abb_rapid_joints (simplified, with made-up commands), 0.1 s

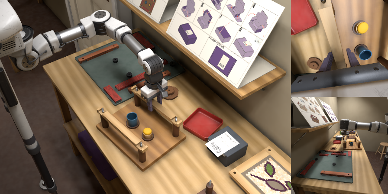R joints -1 95 93 93 85 87 -9, 628 -389 915, 1 0 -100, -99 -14 -1, 44. Torso joints 641. Base. Camera 50 -1279 2018, 37 61 -70, 83 -55 -4
MoveAbsJ [-1.2,95.3,92.6,92.8,85.3,87.0,-9.3], v10, fine, tool0;
g_MoveTo 44.3;
Set_torso [641.3];
Set_base [0.0,0.0,0.0];

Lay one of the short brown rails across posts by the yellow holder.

MoveAbsJ [-1.3,95.9,92.0,92.7,84.6,87.6,-9.1], v30, fine, tool0;
Set_base [-0.1,0.0,0.0];
